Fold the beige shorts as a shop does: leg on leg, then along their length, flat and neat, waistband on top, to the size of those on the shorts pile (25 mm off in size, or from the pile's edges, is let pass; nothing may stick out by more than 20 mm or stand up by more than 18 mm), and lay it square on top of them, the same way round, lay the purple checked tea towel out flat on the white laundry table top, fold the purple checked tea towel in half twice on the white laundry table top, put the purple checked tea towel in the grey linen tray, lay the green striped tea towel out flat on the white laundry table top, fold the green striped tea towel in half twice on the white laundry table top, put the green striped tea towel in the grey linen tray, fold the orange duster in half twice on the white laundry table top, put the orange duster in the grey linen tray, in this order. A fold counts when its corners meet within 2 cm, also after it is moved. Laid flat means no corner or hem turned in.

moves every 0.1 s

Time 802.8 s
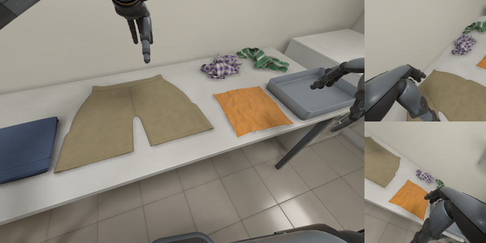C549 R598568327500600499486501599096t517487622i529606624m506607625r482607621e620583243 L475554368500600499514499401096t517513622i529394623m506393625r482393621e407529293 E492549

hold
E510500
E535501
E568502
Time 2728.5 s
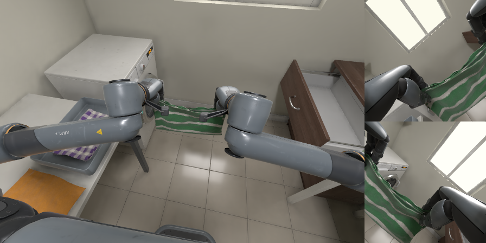C552 R531601343501597525503475597001t515535625i524552625m506552625r487548622e611579269 L481600351506597525479526406000t516464625i524448625m506447627r487452621e387572285 E509552

B573500501
B574500501
B572500500
B570500500
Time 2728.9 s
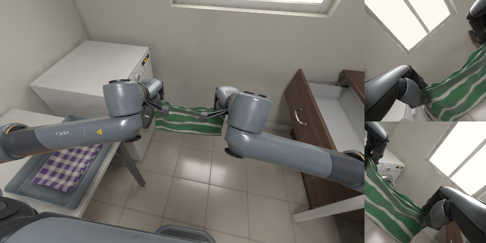C552 R531601343501597525503475597001t515535625i524552625m506552625r487548622e611579269 L481600351506597525479526406000t516464625i524448625m506447627r487452621e387572285 E509552

B569500500
B568500501
B566500501
B563500501
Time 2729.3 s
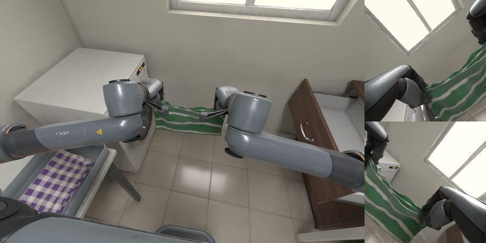C552 R531601343501597525503475597001t515535625i524552625m506552625r487548622e611579269 L481600351506597525479526406000t516464625i524448625m506447627r487452621e387572285 E509552

B560500500
B557500500
B554500500
B551500501
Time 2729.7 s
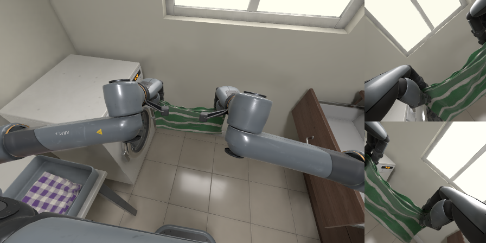C552 R531601343501597525503475597001t515535625i524552625m506552625r487548622e611579269 L481600351506597525479526406000t516464625i524448625m506447627r487452621e387572285 E509552

B547500501
B543500500
B538500500
B534500500
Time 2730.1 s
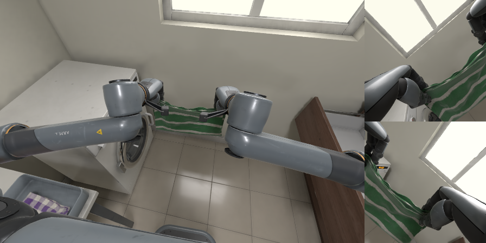C552 R531601343501597525503475597001t515535625i524552625m506552625r487548622e611579268 L481600351506597525479526406000t516464625i524448625m506447627r487452621e387572284 E509552

B530500500
B525500500
B519500500
B514500500
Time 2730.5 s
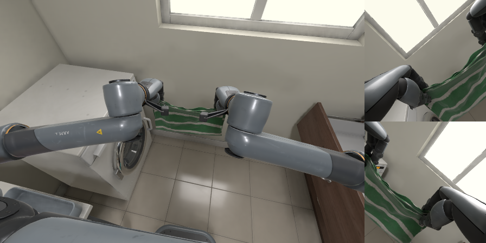C552 R531601343501597525503475597001t515535625i524552625m506552625r487548622e611579268 L481600351506597525479526406000t516464625i524448625m506447627r487452621e387572284 E509552

B510500500
hold
B501500502
B500500507
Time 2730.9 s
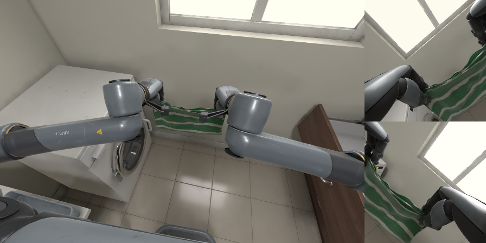C552 R531601343501597525503475597001t515535625i524552625m506552625r487548622e611579269 L481600351506597525479526406000t516464625i524448625m506447627r487452621e387572285 E509552

B500500515
B500500523
R498500501 B500500530
B500500535
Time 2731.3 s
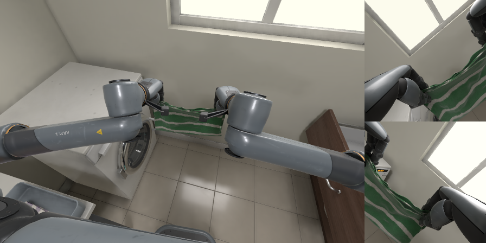C552 R531601343501597525503475597001t515535625i524552625m506552625r487548622e611579269 L481600351506597525479526406000t516464625i524448625m506447627r487452621e387572285 E509552

L499500500 B500500541
L499499499 B500500546
B500500552
L499500500 B500500557
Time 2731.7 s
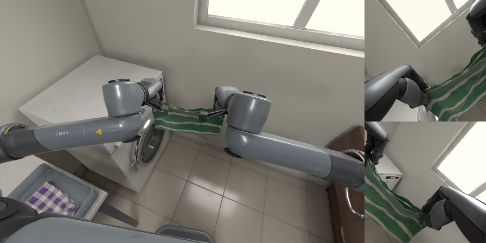C552 R531601343501597525503475597001t515535625i524552625m506552625r487548622e611579269 L480600351506597525479526406000t515464625i524448625m506447627r487452621e386571285 E509552

B500500563
B500500567
B500500571
R499500499 B500500574
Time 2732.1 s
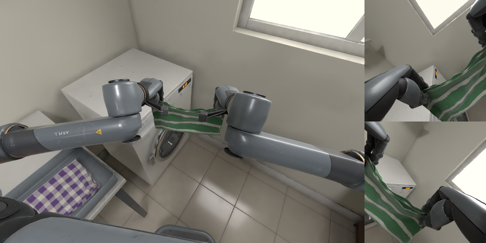C552 R531601343501597525503475597001t515535625i524552625m506552625r487548622e611579269 L480600351506597525479526406000t516464625i524448625m506447627r487452621e387571285 E509552

L499499499 B500500578
B500500580
L500500499500499500500 B500500581
R500499500 B500500583
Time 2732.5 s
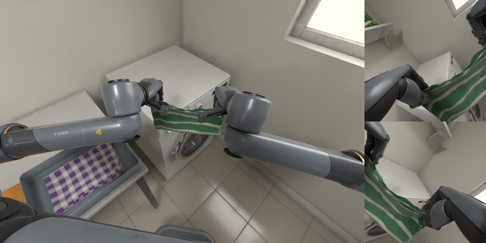C552 R530601343501597525503475597001t516535625i524552625m506552625r487548622e611580269 L480600351506597525480526406000t516464625i524448625m506447626r487452621e387572285 E509552

B500500585
B500500585
L499499500 B500500584
B500500582
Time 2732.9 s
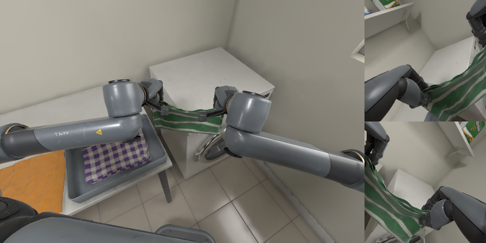C552 R530601343501597525503475597001t516535625i524552625m506552625r487548622e611579269 L480600351506597525480526405000t516464625i524448625m506447626r487452621e387572285 E509552

B500500582
B500500580
B500500577
B500500573
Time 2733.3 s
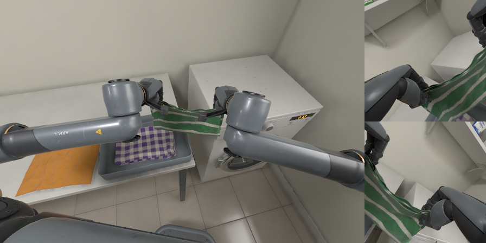C552 R530601343501597525503475597001t516535625i524552625m506552625r487547622e611579269 L480600351505597525480526405000t516464625i524448626m506447627r487452621e387571285 E509552

L501500499 B500500569
B500500566
B500500562
B500500557
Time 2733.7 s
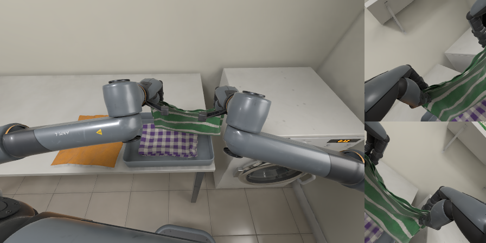C552 R530601343501597525503475597001t516535625i524552625m506552625r487547621e611579270 L480600351505597525480526405000t516464625i524448625m506447626r487452621e387572285 E509552

B500500551
B500500544
R501500499 B500500539
B500500533
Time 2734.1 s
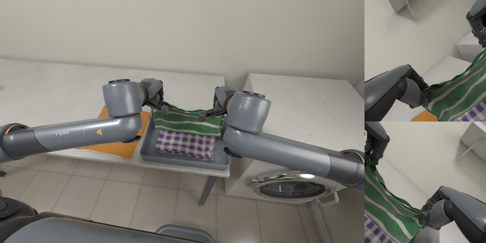C552 R531601343501597525503475597001t516535625i524552625m506552625r487547621e610579271 L480600351506597525480526405000t516464625i524448625m506447626r487452621e386572283 E509552

L501500500 B500500527
R501500500 B500500520
B500500513
L502499500500501500500 B500500506
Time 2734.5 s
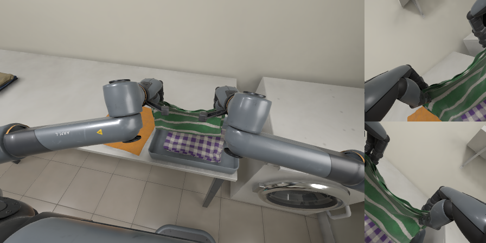C552 R531601343501597525503475597001t516535625i524552625m506552625r487547621e611579269 L480600351506597525480526405000t516464625i524448625m506447626r487452621e387572285 E509552

hold
R501500499
hold
R500499500
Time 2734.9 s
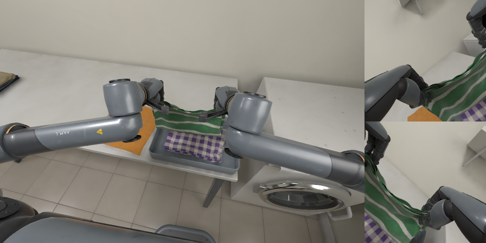C552 R531601343501597525503475597001t516535625i524552625m506552625r487547621e611579269 L481600351506597525479526406000t516464625i524448625m506447626r487452621e387572285 E509552

hold
hold
R501500500 L501500500
R504500502502500500500 L504500503501500500500
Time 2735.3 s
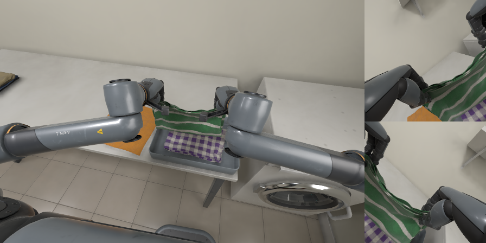C552 R531601343501597526503474597001t516535625i524552625m506552625r487547621e611579269 L481600351506597525479526406000t516464625i524448625m506447626r487452621e387572285 E509552

R507501504503501500500 L507501507503501499500
R511503507505502500500 L511502511505502499500
R514504510506502500500 L514504514506502499500
R515504511507502499500 L515504515507502498500
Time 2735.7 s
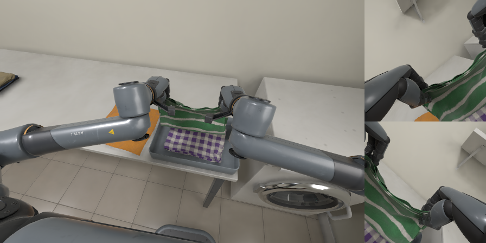C552 R536602347502594533505467594001t516535625i524552625m506552625r487547621e613580265 L486601356508594532477533409000t516464625i524448625m506447626r487452621e391576288 E509552

R514504511507502499500 L514505515507502498500
R511504510507501500500 L512504514507502498500
R510505510507502500500 L509504513507502498500
R508505511508502500500 L507505512508502498500
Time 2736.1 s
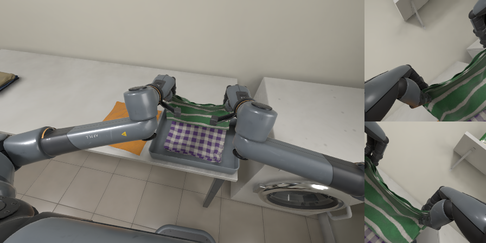C552 R541604352504590543508457590001t516535625i524552625m506552625r487547621e615581262 L491603363512590542476544413000t516464625i524448625m506447626r487452621e394581290 E509552

R505506511508502500500 L505506512508502498500
R503506510510501499500 L503506512509501497500
R502506510511500499500e499506496 L502506512511500497500
R502507510511500499500 L502507511511500497500
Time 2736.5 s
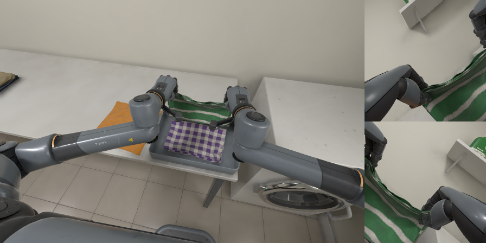C552 R543606357505583556508444582001t516535625i524552625m506552625r487547621e614584260 L493605369516582555477557421000t516464625i524448625m506447627r487452621e396586288 E509552

R503507510512500499500 L502508510511501497500
R503508509512500499500 L502508510511500497500
R503508509512500499500 L502508510511500496500e506513493
R502509509511500499500 L502508509512500496500e506512493
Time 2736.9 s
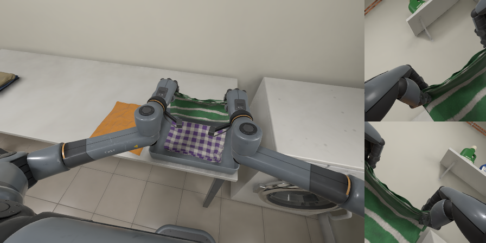C552 R544610362507571570507430571001t516535625i524552625m506552625r487547621e612588258 L494609374520571567480570432000t516464625i524448625m506447627r487452621e399593285 E509552

R502509509511500499500 L501508508512500497500e507513493
R502508508511500499500 L501508507510500497500e507513494
R502507507509500499500 L501508505508501498500e506510495
R501506505506499500500 L501506504506501498500
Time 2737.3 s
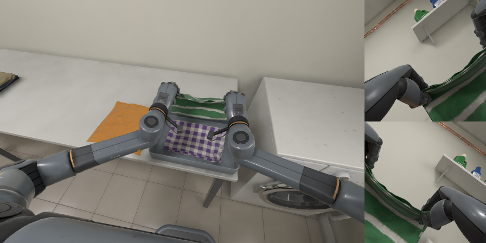C552 R545613366508560580506420560001t516535625i524552625m506553626r487547621e610592257 L495612377523560577483580442000t516464625i524448625m506447627r487452621e401598282 E509552

R500504503504499500500 L501504503505500498500
R500502501
R501500500501500500500
hold
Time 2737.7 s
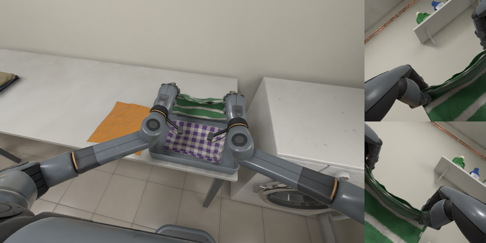C552 R545614366507558581506418557001t516535625i524552625m506553626r487547621e610593257 L495612377523557579484582445000t516464625i524448625m506447627r487452621e403599282 E509552

hold
hold
hold
hold
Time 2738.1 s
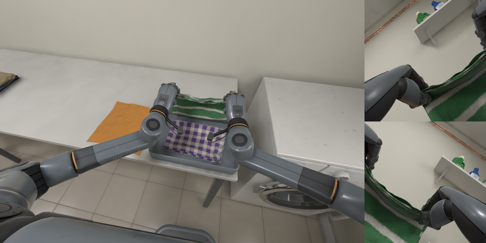C552 R545613366507558581506418557001t516535625i524552625m506553626r487547621e610592257 L495612377523557579484582445000t516464625i524448625m506447627r487452621e402599281 E509552

R499499501
hold
hold
hold
hold
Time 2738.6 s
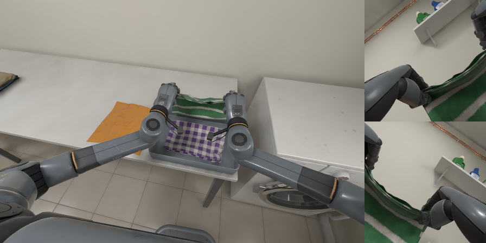C552 R545613366507558581506418557001t516535625i524552625m506553626r487547621e609593258 L495612378523557579484582445000t516464625i524448625m506447627r487452621e402599282 E509552

R500503499502500500500 L500503500502500500500
R500506499504500499500 L499506500503500499500
R501510499505501499500 L499510499505500499500
R501512499507501499500 L500512499507500498500
